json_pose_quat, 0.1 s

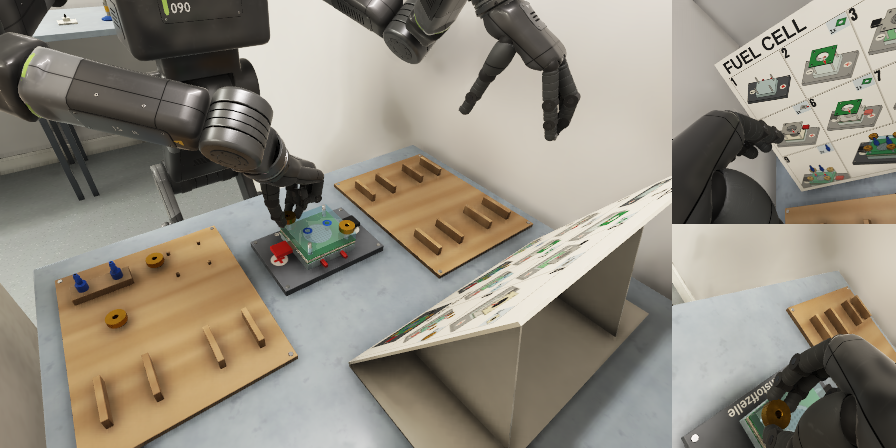R 448 -34 60, 0 0 -100, -46 89 0, 17, tips 14 30 124, 24 62 125, 6 62 125, -10 40 63, -21 40 57. L 619 224 235, 0 -1 -100, -94 -33 0, 96, tips 15 12 123, 21 -106 124, 4 -106 125, -13 -107 122, -28 -105 102. Base. Camera 889 -249 446, -63 45 -64, 56 83 3
{"right": {"position": [0.448, -0.034, 0.060], "rotation": [0.001, 0.237, -0.971, 0.002], "gripper": 0.017, "thumb": [0.014, 0.030, 0.124], "index": [0.024, 0.062, 0.125], "middle": [0.006, 0.062, 0.125], "ring": [-0.010, 0.040, 0.063], "little": [-0.021, 0.040, 0.057]}, "left": {"position": [0.619, 0.224, 0.235], "rotation": [0.003, 0.817, -0.577, 0.001], "gripper": 0.096, "thumb": [0.015, 0.012, 0.123], "index": [0.021, -0.106, 0.124], "middle": [0.004, -0.106, 0.125], "ring": [-0.013, -0.107, 0.122], "little": [-0.028, -0.105, 0.102]}, "base": [0.000, 0.000, 0.000]}

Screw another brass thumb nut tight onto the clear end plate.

{"right": {"position": [0.447, -0.034, 0.061], "rotation": [0.000, 0.008, -1.000, -0.002], "gripper": 0.002, "thumb": [0.017, 0.047, 0.118], "index": [0.023, 0.054, 0.123], "middle": [0.006, 0.053, 0.122], "ring": [-0.010, 0.040, 0.060], "little": [-0.021, 0.040, 0.055]}, "left": {"position": [0.618, 0.224, 0.235], "ring": [-0.013, -0.106, 0.122]}}
